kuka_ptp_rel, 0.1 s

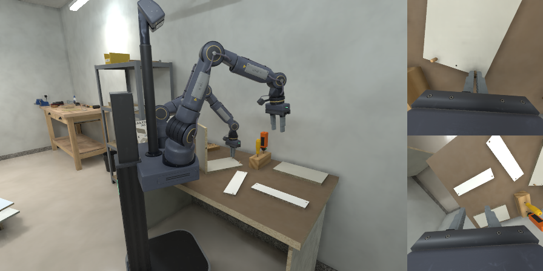R joints -30 26 -50 87 0 62 -16, 503 -326 357, 13 -4 -99, 1 100 -4, 45. L joints -3 68 -3 74 -27 42 35, 566 148 44, 0 0 -100, -20 98 0, 6. Torso joints 583. Base. Camera -224 -1035 597, 41 87 -27, 90 -43 -1

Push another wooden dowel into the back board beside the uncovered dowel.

R: PTP_REL {A1 0.05, A2 0.07, A3 0.03, A4 -0.07, A5 0.04, A6 0.03, A7 -0.02}
L: PTP_REL {A1 0.12, A2 0.64, A3 -0.13, A4 -0.22, A5 -0.05, A6 -0.45, A7 0.03}
L: GRIP(0.0)
